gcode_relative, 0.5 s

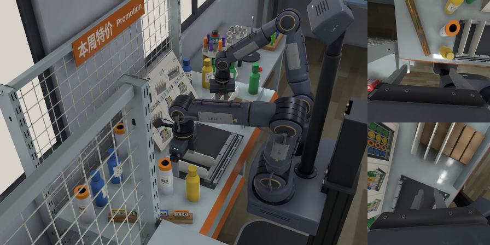R 414 -208 133, -1 1 -100, -88 -48 0, 26. L 335 346 291, 0 0 -100, 0 -100 0, 110. Base. Camera -113 1234 1278, 35 -69 -64, -90 -43 -2

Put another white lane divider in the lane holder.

T1 G91 G1 X3.3 Y-123.8 Z-21.9 A-0.2 B-0.2 C-25.6 S26.3
T2 G91 G1 X0.0 Y-0.3 Z0.1
